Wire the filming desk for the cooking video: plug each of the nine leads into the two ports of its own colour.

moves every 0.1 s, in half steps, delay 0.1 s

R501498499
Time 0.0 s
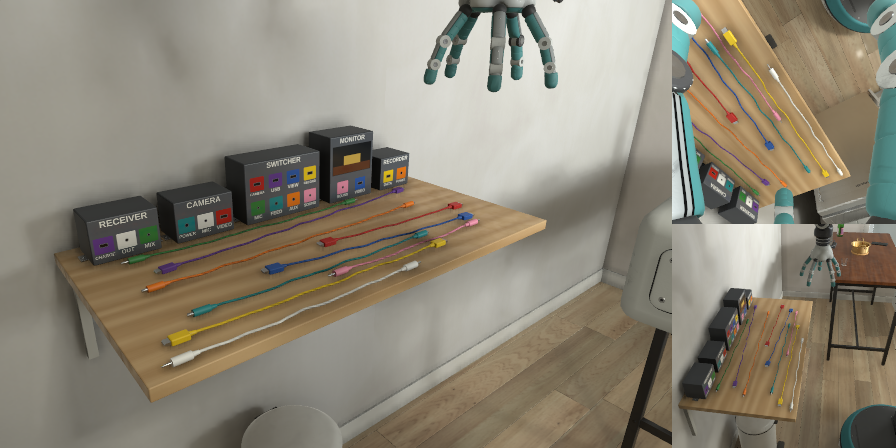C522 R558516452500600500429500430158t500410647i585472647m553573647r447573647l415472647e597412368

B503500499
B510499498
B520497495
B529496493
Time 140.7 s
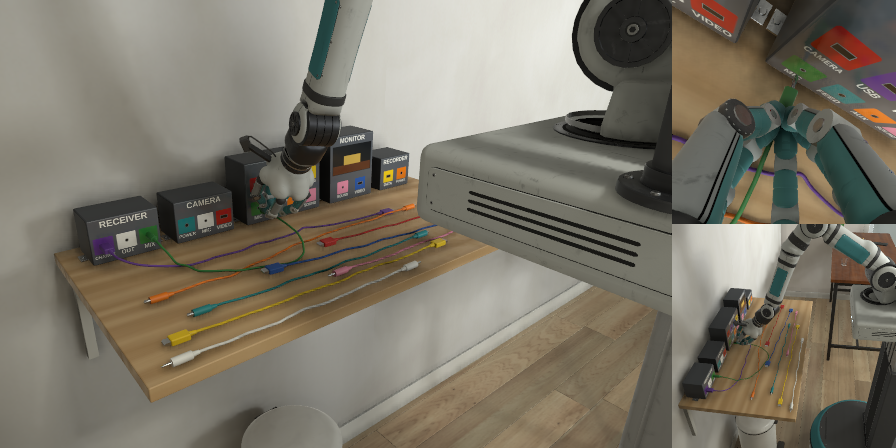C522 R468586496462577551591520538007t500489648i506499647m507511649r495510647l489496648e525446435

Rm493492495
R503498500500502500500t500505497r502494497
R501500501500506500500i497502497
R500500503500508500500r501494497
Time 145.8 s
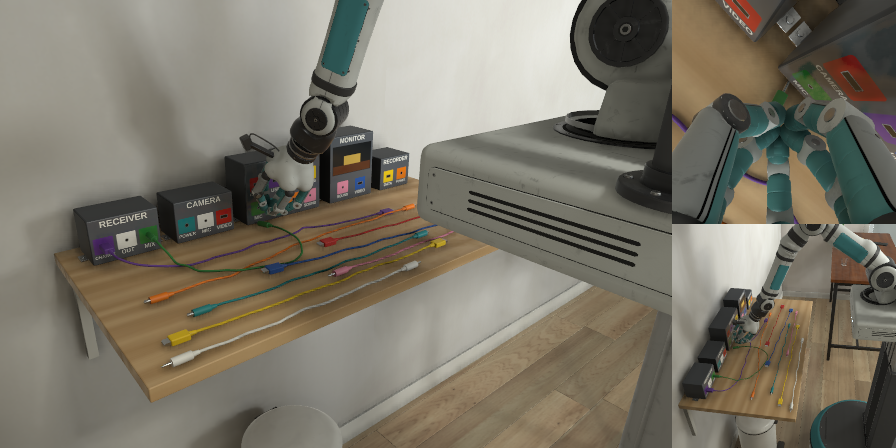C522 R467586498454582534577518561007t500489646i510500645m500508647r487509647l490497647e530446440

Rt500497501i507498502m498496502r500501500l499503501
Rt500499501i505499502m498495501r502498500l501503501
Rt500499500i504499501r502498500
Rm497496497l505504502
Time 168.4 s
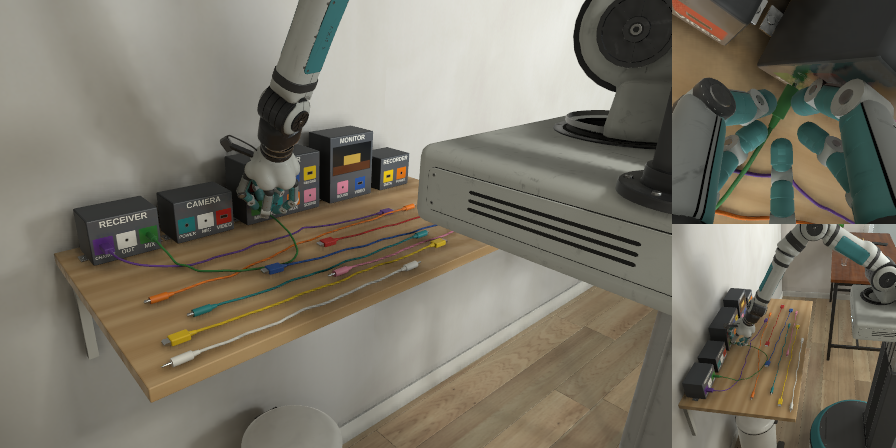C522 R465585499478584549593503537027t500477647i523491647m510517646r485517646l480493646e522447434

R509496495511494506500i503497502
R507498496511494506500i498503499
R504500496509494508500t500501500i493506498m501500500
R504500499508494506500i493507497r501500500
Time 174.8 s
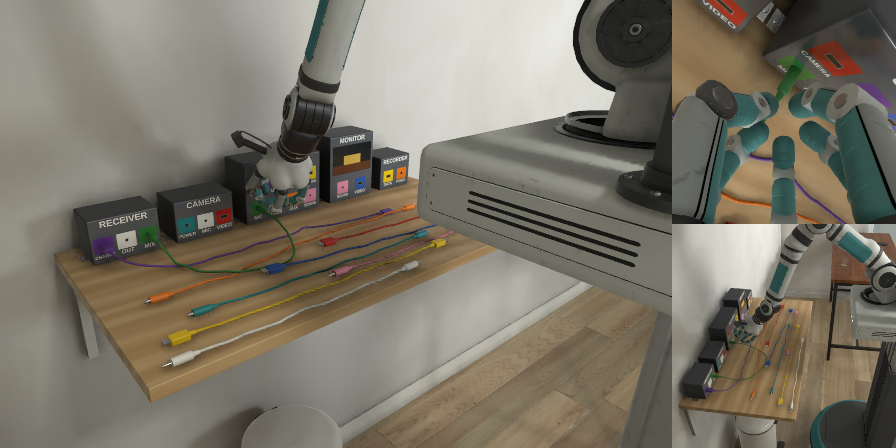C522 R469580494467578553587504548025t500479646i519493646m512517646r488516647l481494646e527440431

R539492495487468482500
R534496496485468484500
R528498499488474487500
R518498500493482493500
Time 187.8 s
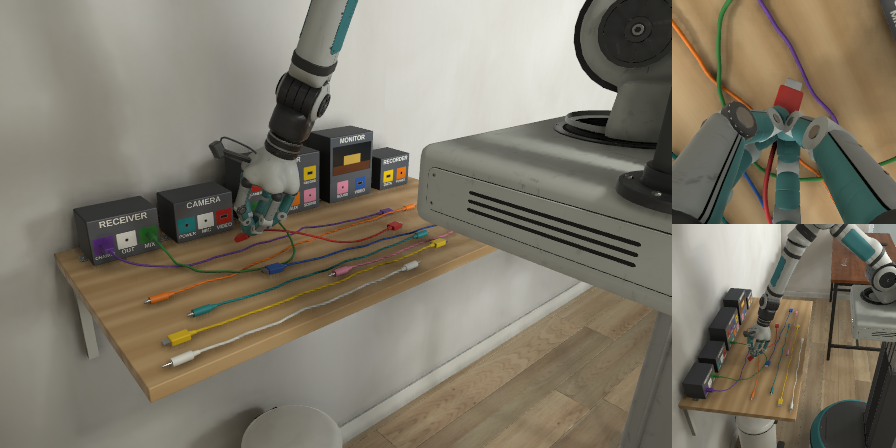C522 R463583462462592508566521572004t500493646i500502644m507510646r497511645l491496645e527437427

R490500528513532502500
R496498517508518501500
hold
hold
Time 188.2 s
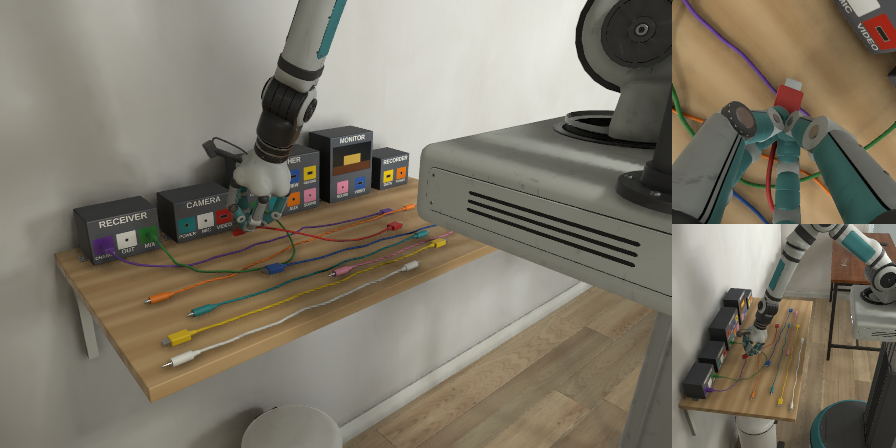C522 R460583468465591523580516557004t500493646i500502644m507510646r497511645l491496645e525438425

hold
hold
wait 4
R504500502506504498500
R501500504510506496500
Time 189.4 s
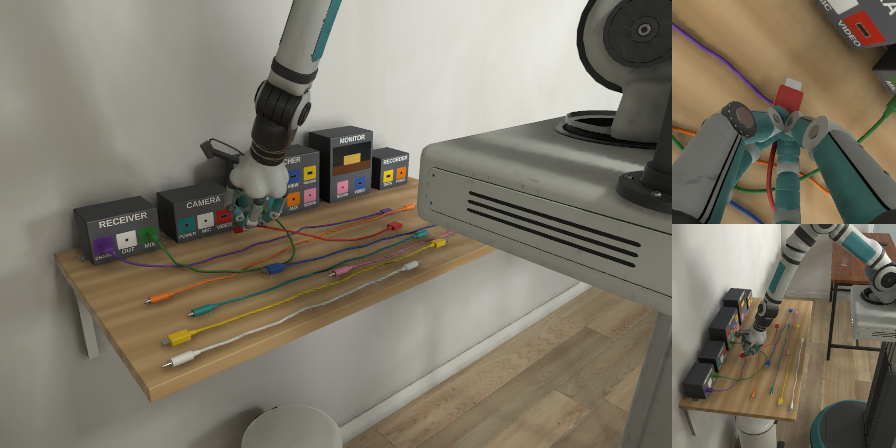C522 R459584471468589531585513551004t500493646i500502644m507510646r497511645l491496645e523439424

R493502522515520511500
R495502518512518513500
R496504517509516516500
R495502515506512516500
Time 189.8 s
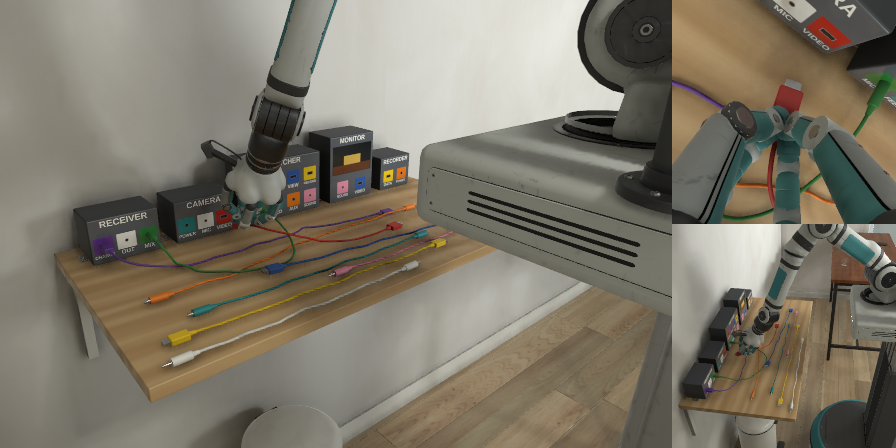C522 R457585476467584544591515539004t500493646i500502644m507510646r497511645l491496645e520442424

R498502513503510519500
R499502514500508521500
R498504515497508524500
R496504517494508524500
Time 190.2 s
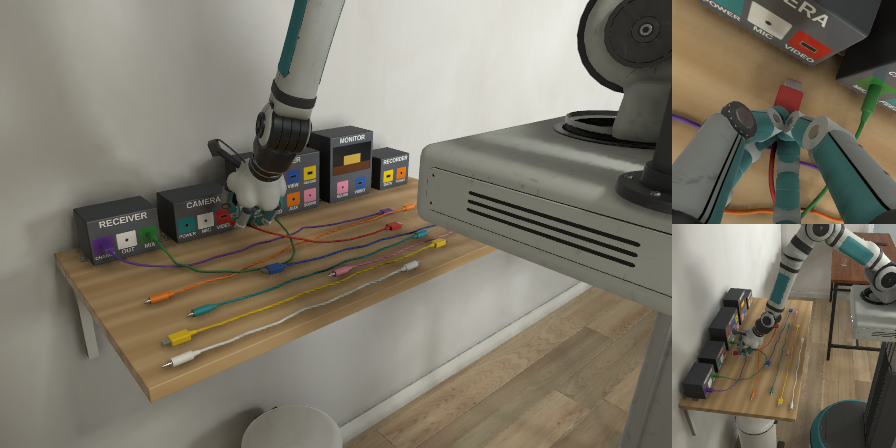C522 R456586479460578549591527532004t500493646i500502644m507510646r497511645l491496645e519445426

R496504514494506521500
R495502512495504515500
R495502510498502510500
R498500507500502506500
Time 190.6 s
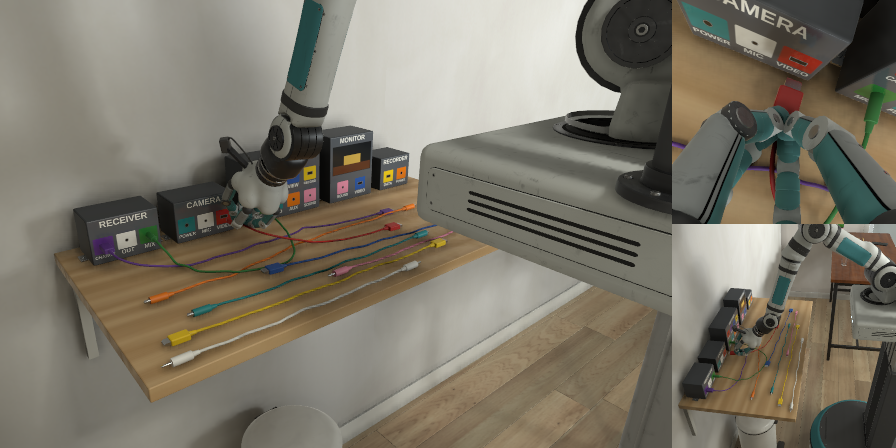C522 R454587483451573548587541526004t500493646i500502644m507510646r497511645l491496645e519447430

hold
R503498500499500501500
hold
hold
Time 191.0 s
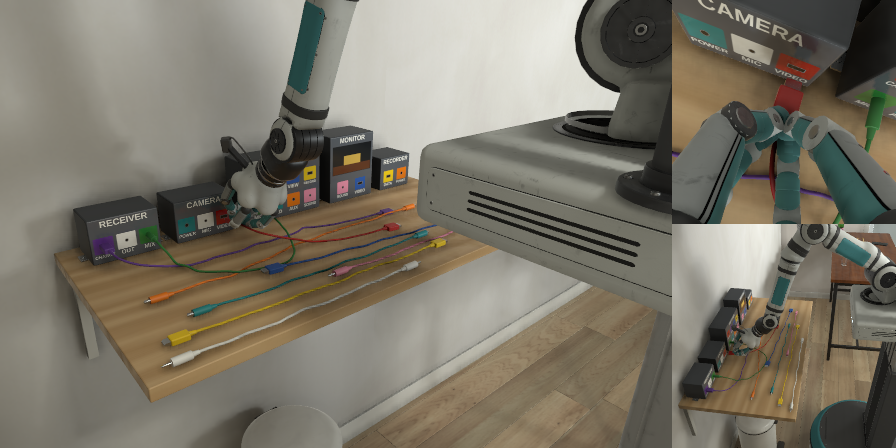C522 R453587483450572548586543525004t500493646i500502644m507510646r497511645l491496645e519448430

R501498501503500500500
R500498503504500499500
R497498503507502499500
R496498504507502499500
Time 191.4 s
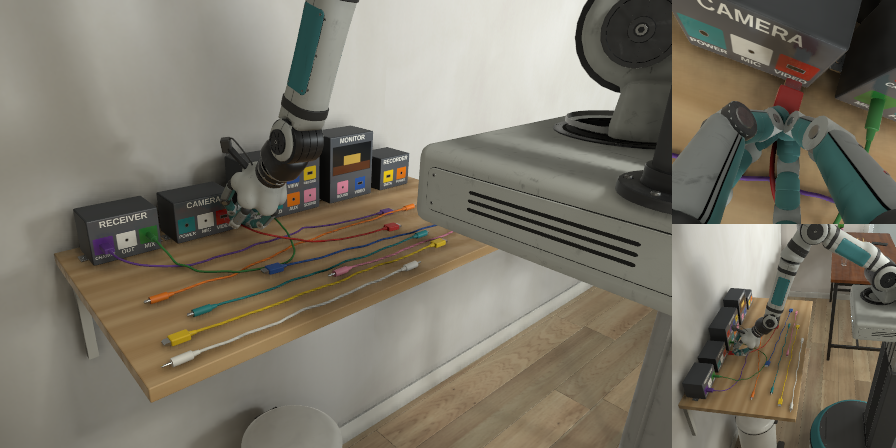C522 R453587484450572548587543526004t500493646i500502644m507510646r497511645l491496645e518449430

R497500503506502500500
R497498503506502500500
hold
hold
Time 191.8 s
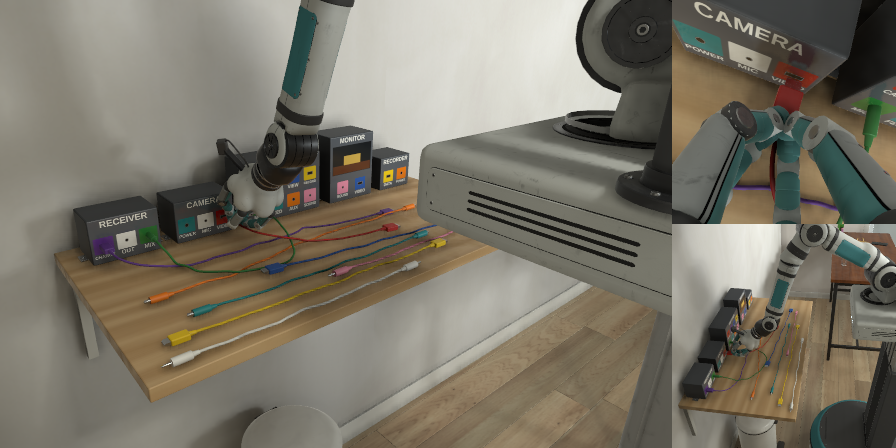C522 R452587485451569553587541527004t500493646i500502644m507510646r497511645l491496645e517450429

hold
R503500500500498500500
hold
R504498502499498501500
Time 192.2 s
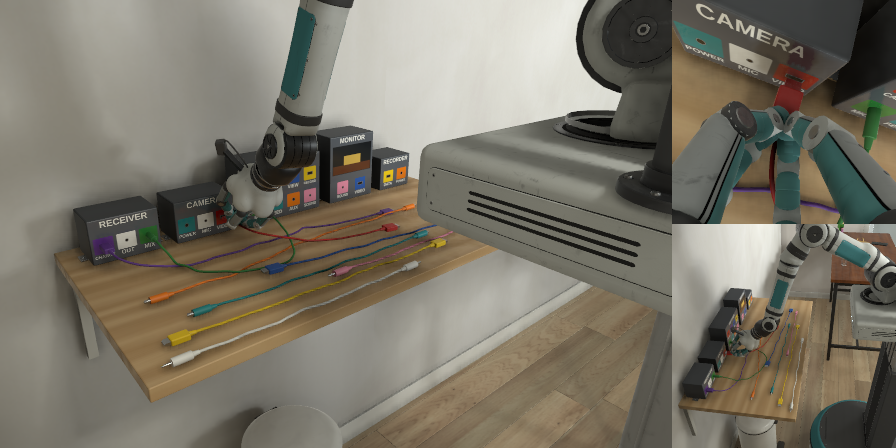C522 R451588485451569553587541528004t500493646i500502644m507510646r497511645l491496645e516450429

R504498502499498501500
hold
hold
R500498503
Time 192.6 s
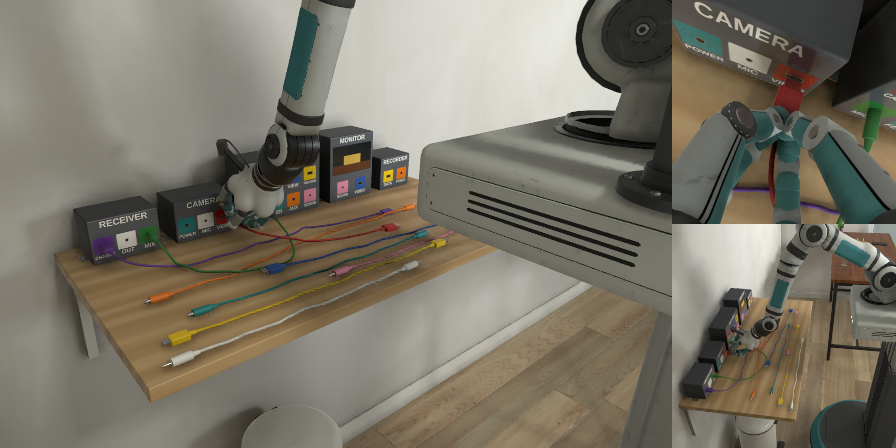C522 R452588485450569552587541528004t500493646i500502644m507510646r497511645l491496645e517450430

R497498505
R495496510
R492496512
R491496514501498501500
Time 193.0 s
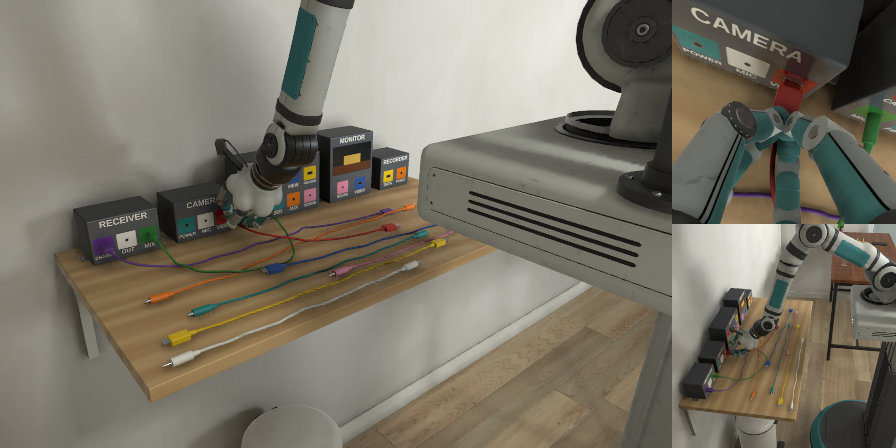C522 R451588486450570551587541528004t500493646i500502644m507510646r497511645l491497645e517451430

R489494515
R488492516m473461447
R488494516
hold
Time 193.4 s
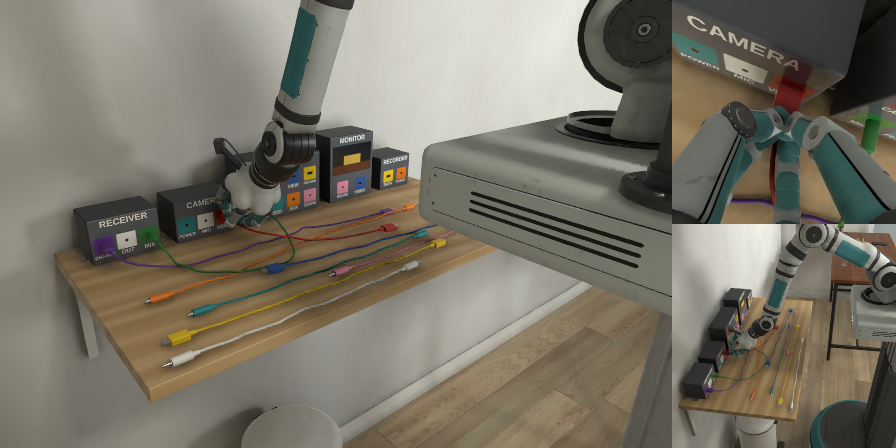C522 R450588487450570551587541529004t500493646i500503644m506510646r496511645l490497645e517451431

R489494515
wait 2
R495496507
R501498501t500535466i459511448m473462448r524462450l543514449
R503498500t500525477i469508466m478469464r519469466l534511465
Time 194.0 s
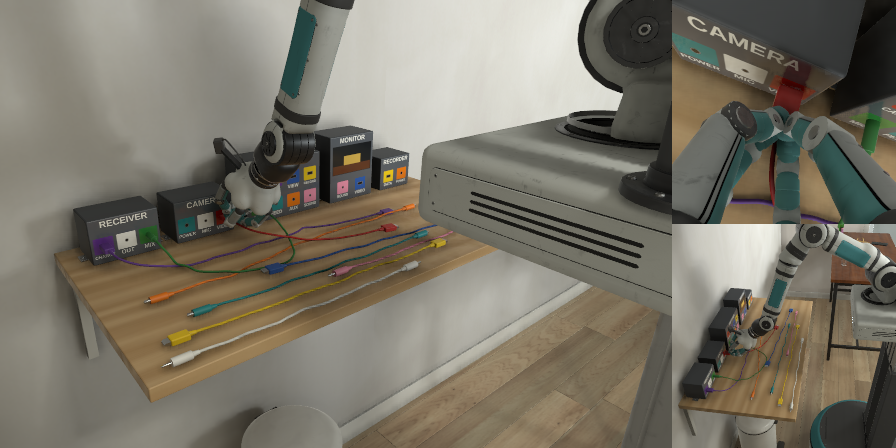C522 R450588487450570551587541529004t500493646i500502644m506510646r496511645l491497645e517451431

Rt500504493i496499492m492488489r505488490l511504490
Rt500487500i518492502m505506500r492505501l491497500
Rt500487501i521492503m506508501r490508502l489497502
Rt500490502r490509503
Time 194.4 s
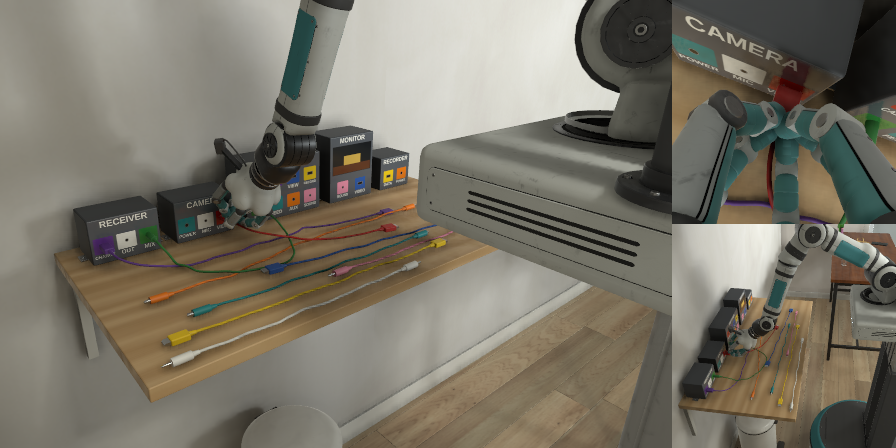C522 R450588487450569551586541529012t500485645i505498642m509511645r494511644l488495644e517451431

Rr493507503
Rr497503502
Rm500501500r500500501
R504496499m500501500r501499500
R507494496
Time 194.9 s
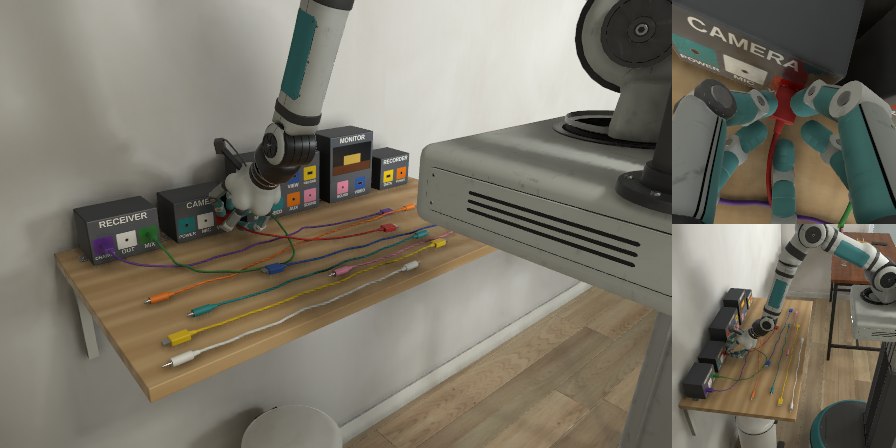C522 R450588487449569551586541529029t500478647i521493646m513517646r486519647l480493647e517451431

R509490492
R511484488t500501500i499500500m500499500r501499499
R518474484500502500500
R524464482500504500500
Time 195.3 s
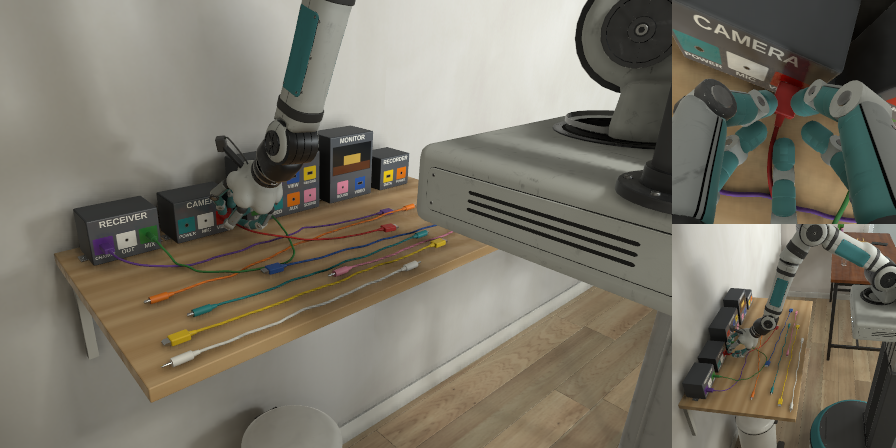C522 R451586486449569551586542529028t500478647i521493646m513518646r487518647l480493647e518449430

R535462479500508500500
R546464483501516501500
R556470491503526500500
R564478497504534499500
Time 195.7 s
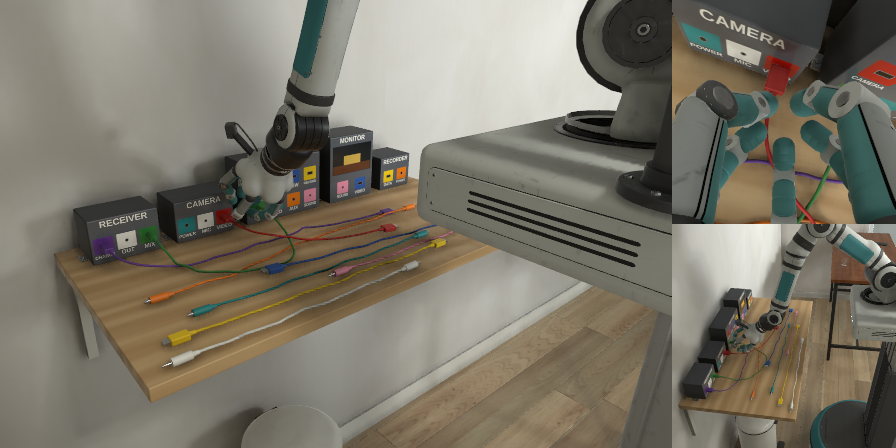C522 R458578482453569555588542523026t500479647i520493646m513517646r487518646l480493647e522441426

R567488500504540496500
R568494504504542496500
R566498508506544495500
R566502508506546492500
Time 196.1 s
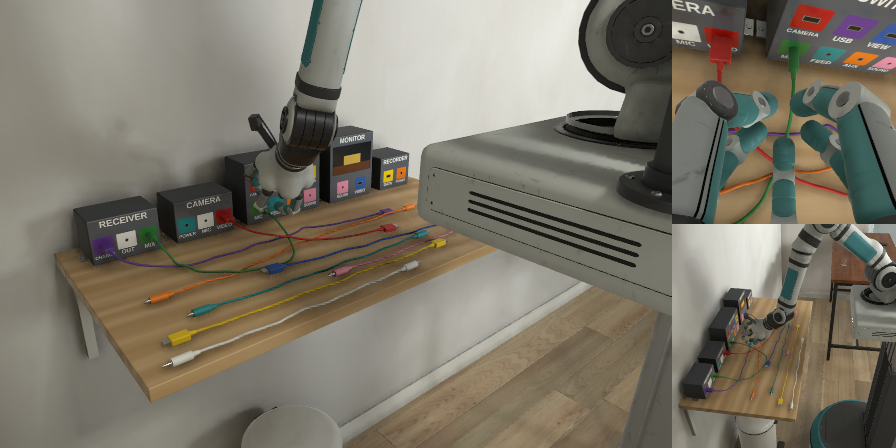C522 R472575482471568568592540500026t500479647i520493646m513517646r487518646l480493647e523438421

R565504510505546493500
R563506511503544492500
R560506511503544492500
R557506511502546493500
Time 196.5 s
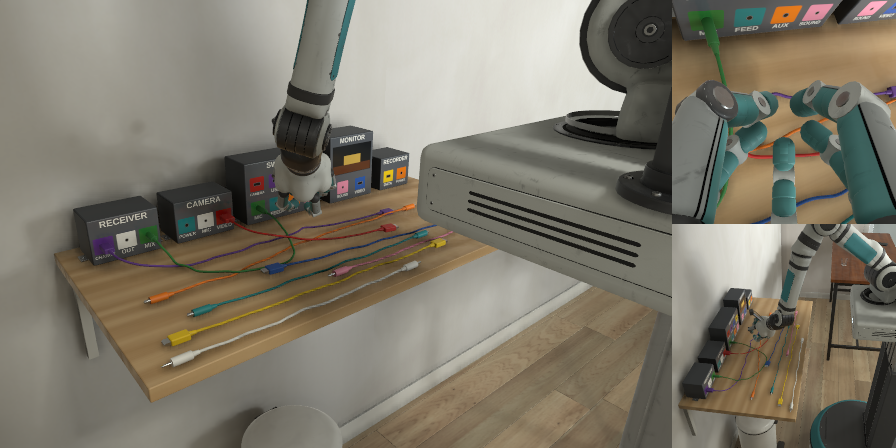C522 R487576485498566575589536471026t500479647i520493646m513517646r487518646l480493647e520440420

R555508510499546493500
R552512510498546494500
R550512512495546497500
R549512513495546497500
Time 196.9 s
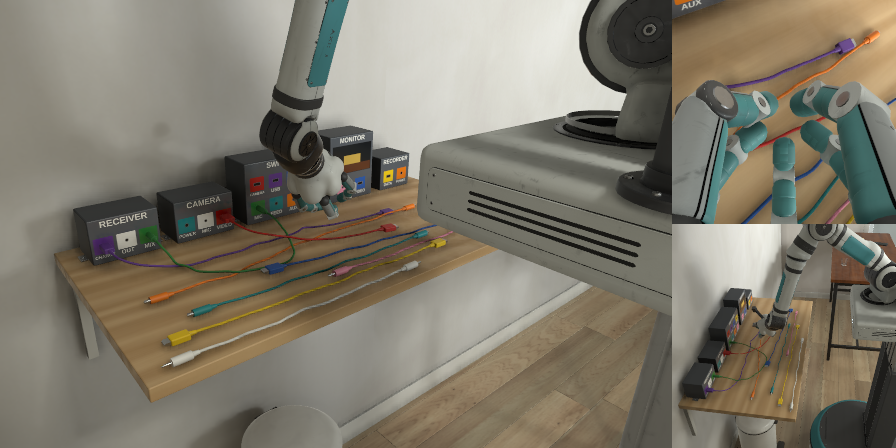C522 R499578487527565571575532442026t500479647i520493646m513517646r487518646l480493647e518444423

R546512513493544498500
R545516511492544499500
R543516512493542501500
R542520514493538501500
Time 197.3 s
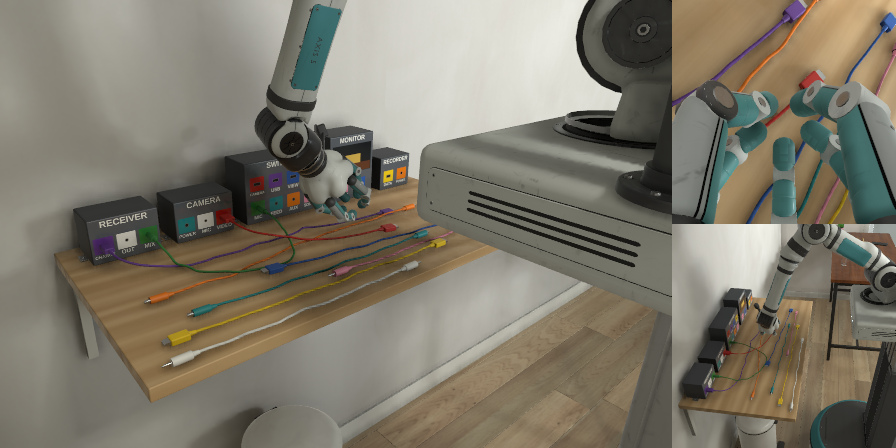C522 R509582490549568554552527419026t500479647i520493646m513517646r487518646l480493647e518448429

R535520512493530501500
R528520510494522500500
R518514505497512500500
R513508502499506499500
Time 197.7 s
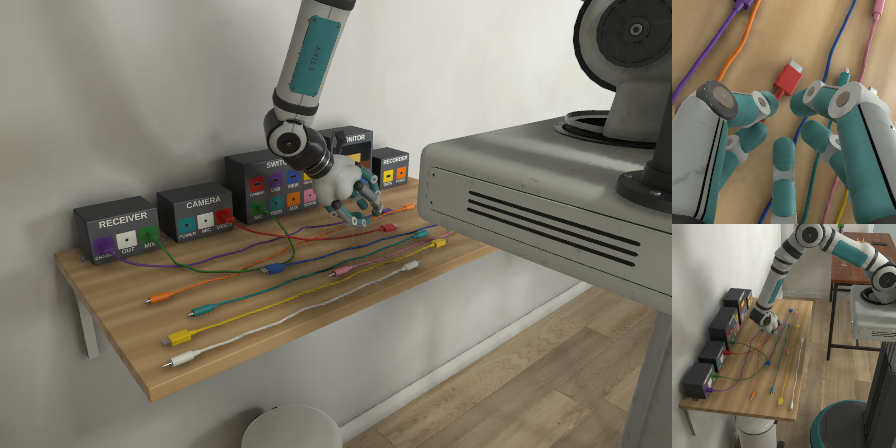C522 R517587492560571538532523408026t500479647i520493646m513517646r487518646l480493647e519454436

hold
hold
hold
R508502506
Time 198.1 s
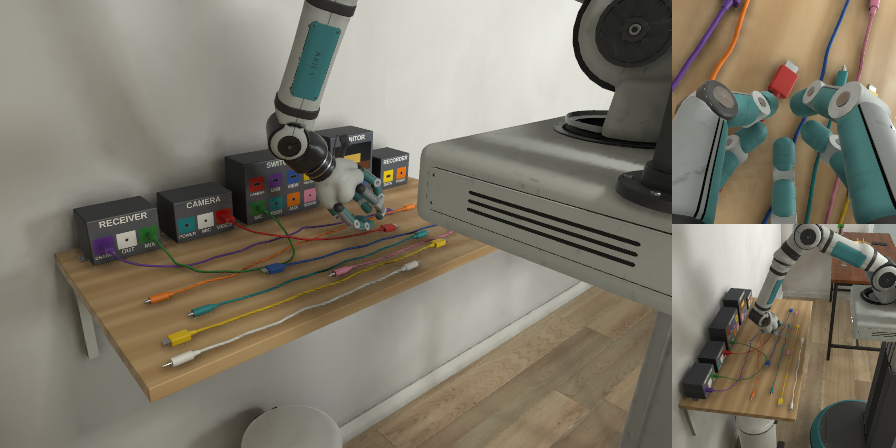C522 R518588492561570536529522407026t500479647i520493646m513517646r487518646l480493647e519455438

R515506511
R524510518499502501500
R530512522500504503500
R528514523501504501500
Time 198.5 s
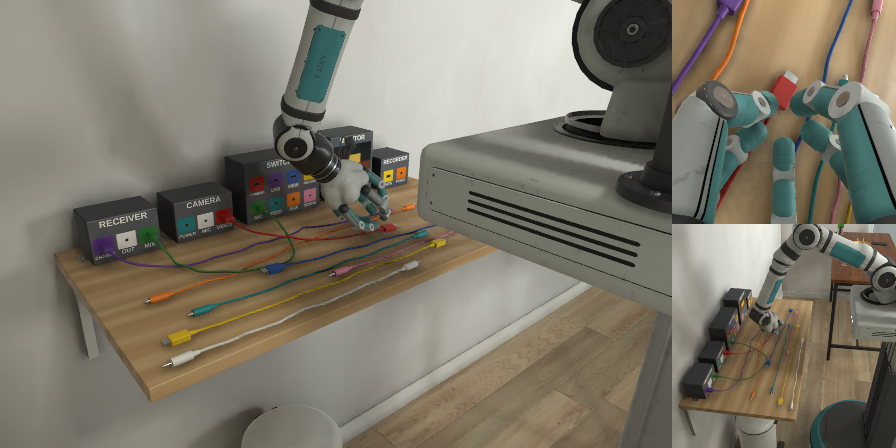C522 R521590495561571535528521406026t500479647i520493646m513517646r487518646l480493647e520456440

R524516518
R518516511500502500500
R508514503
R504510502
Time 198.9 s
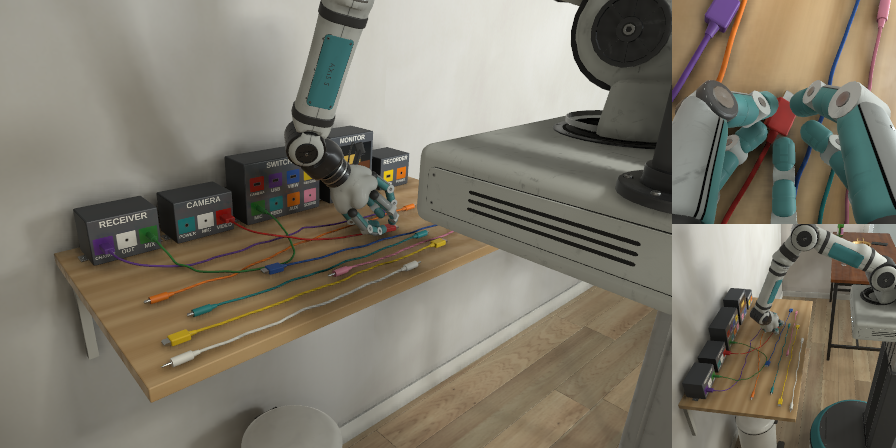C522 R525593499562571534526522406026t500479647i520493646m513517646r487518646l480493647e522459444

R504508499t500502500i499501500m499499500r500499500l501501500
R504510499t500505500i496502500m497497500r501497501l503502500
R501510499
R501510499t500505500i495501500m497496500r500498501l502502501
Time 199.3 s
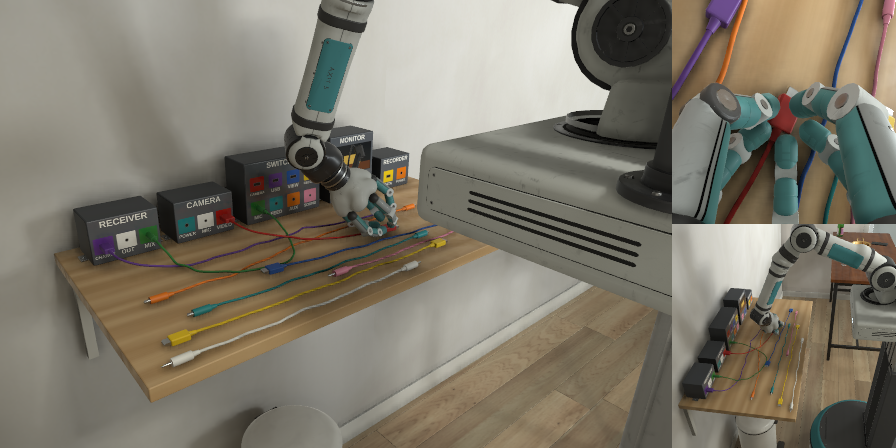C522 R525595498562571534526522406020t500482647i519494647m511515647r492515645l485493645e521460444

Rt500505500i495501500m497496500r499497502l501503502
R503508497t500505500i495501500m497496500r498497502l501503502
R501508499t500505500i495502500m497496500r498497502l501503502
R501508499t500501499i495502500m496495499r496500501l497502501
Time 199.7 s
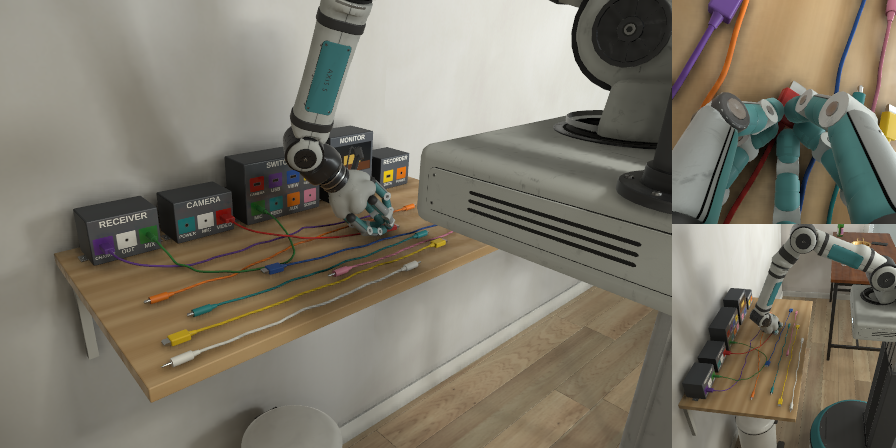C522 R524596498562571534526522406011t500486648i513495647m510512647r496512645l490494646e521461444

R503510497i495502500m498499499
R503510497i494502500
Ri493503501
Ri492503501
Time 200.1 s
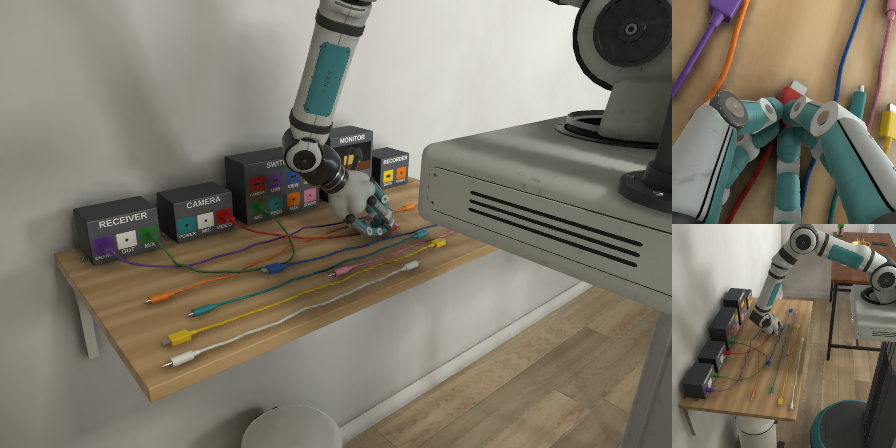C522 R524596498562571534526522406011t500485647i509497648m510511648r497511645l491494645e520462444

Ri492503499m497499499
Rt500507497i489504492m492492495r500494498l504505498
hold
R504506499
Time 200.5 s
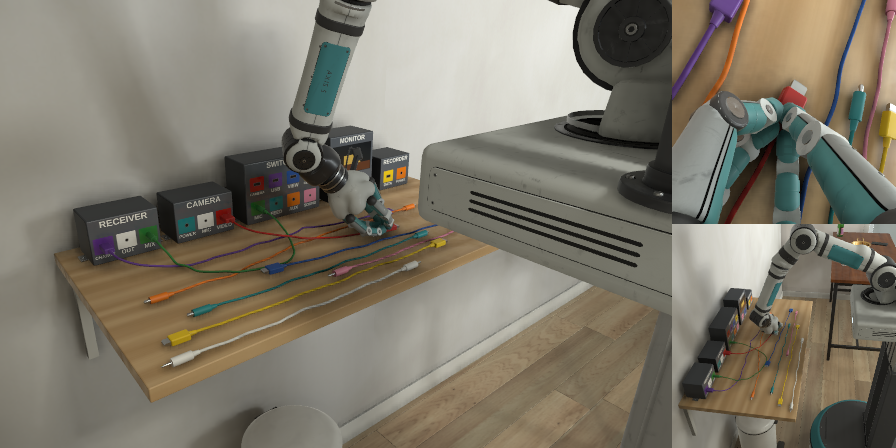C522 R524596498562571534526522406010t500486647i507498650m509510647r496511645l491495645e520462444

R504502499i489504494
R504498499t500506497
R503494497
R503490497t500506497r501494497
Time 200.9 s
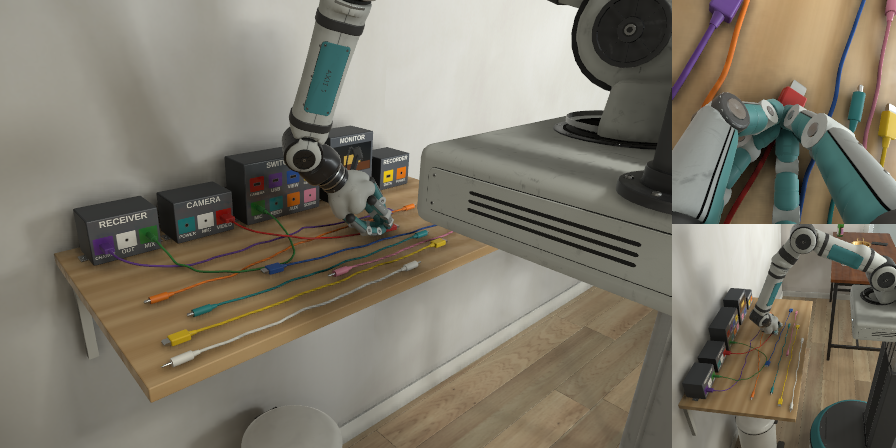C522 R524595498562571534526522406009t500487647i505498648m508510647r496510645l490495646e520461444

R501484499l505503497
R503478500t500507496i489504494m494492494r503493496l506503496
R504476499i488504494m493491494r503492496l508504495
R504474499t500508496i487504493m492490493r504491495l509504495
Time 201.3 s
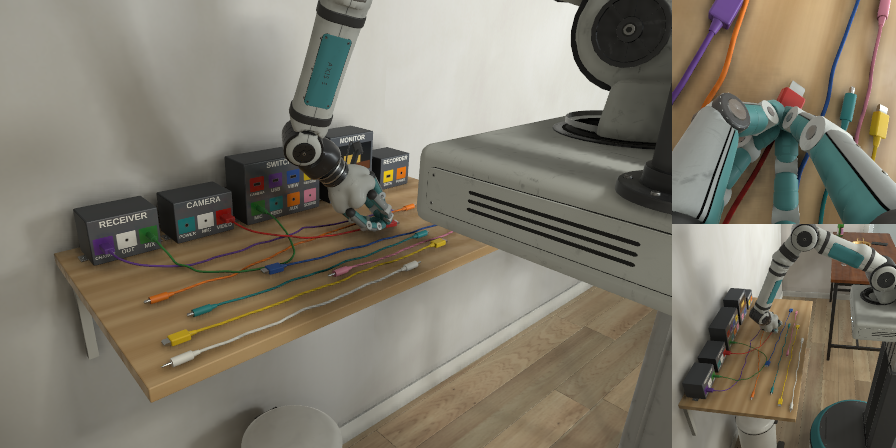C522 R524592498562571534526522406008t500488646i504499648m507510647r495510645l490495646e521459443

R503474500t500509495i486505492m492489492r505490494l510505494
R503482500t500501500i501500500m499499500r497501501l498501501
Rt500504500m497496500
Rt500505500m497495500
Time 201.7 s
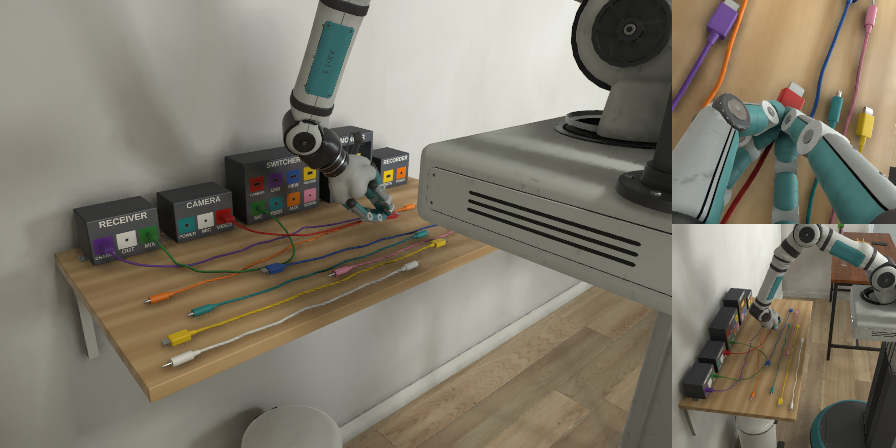C522 R524588498562571534526522406010t500487647i504499649m508511648r494511646l489496646e523455442

Rt500507499m495493500l499500500
Rt500508499m494491500
Rt500509498i498500499m493489498
Rt500506497i494501498m495490496r502497499l503500499
